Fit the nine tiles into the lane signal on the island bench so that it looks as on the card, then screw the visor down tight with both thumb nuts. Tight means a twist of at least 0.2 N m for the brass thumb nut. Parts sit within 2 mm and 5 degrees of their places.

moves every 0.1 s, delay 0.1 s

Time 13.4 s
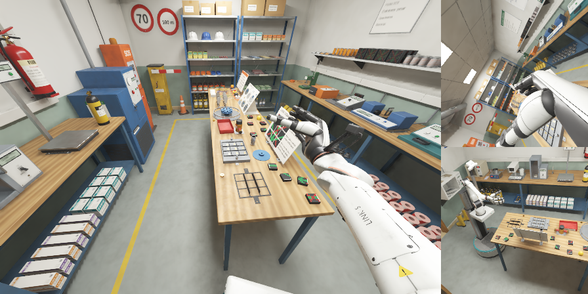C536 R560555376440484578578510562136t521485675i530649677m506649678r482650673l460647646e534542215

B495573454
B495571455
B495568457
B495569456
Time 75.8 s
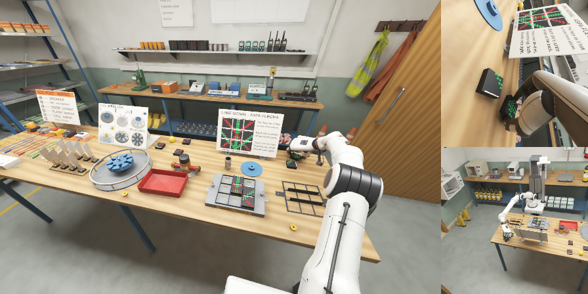C536 R628657439529586542420497560030t521531676i521603677m509562597r487557586l470557577e585577310

R497478497m500500496r499501496l500501497
R490468487500499499500m500501496r500501497l500501497
R480467475499497499500
R470471463498496499500i502486498m500502498r500502498l500501499
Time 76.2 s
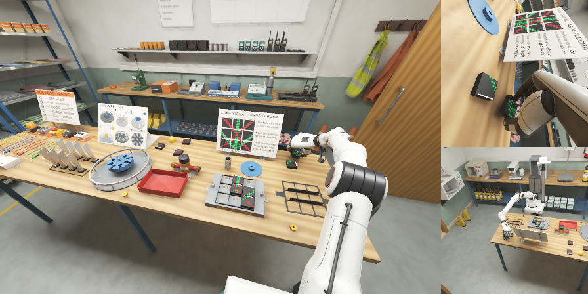C536 R626649437529586543420498560030t522531676i521603677m509562591r486558581l469558574e582572307

R462479454497496499500
R459487450497495499500
R458492449496494499500t500514497r499502499
R457495450495494499500
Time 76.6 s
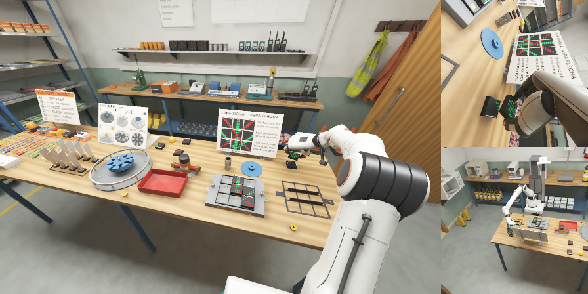C536 R611639419529585543416501555031t522531676i521603678m509564589r486560580l469559573e572552292

R456496451495494499500
R454497452495493499500
R453497454495493500500
R451497456495493499500
